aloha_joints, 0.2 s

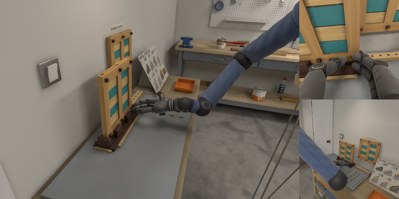R joints 28 46 -79 104 52 -38 139, 802 -242 92, 97 0 -26, -4 -99 -13, 18, tips 0 -21 177, 15 19 178, -15 20 178. Torso joints 881. Base. Camera 492 643 637, 23 -85 -46, -96 -28 4
[0.487, 0.803, -1.371, 1.823, 0.909, -0.662, 2.434, 0.12, 0.000, -0.021, 0.177, 0.015, 0.019, 0.178, -0.015, 0.020, 0.178, 0.881, 0.000, 0.000, 0.000]

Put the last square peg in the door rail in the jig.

[0.489, 0.805, -1.370, 1.823, 0.905, -0.662, 2.437, 0.12, 0.000, -0.021, 0.177, 0.015, 0.019, 0.178, -0.015, 0.020, 0.178, 0.881, 0.000, 0.000, -0.001]
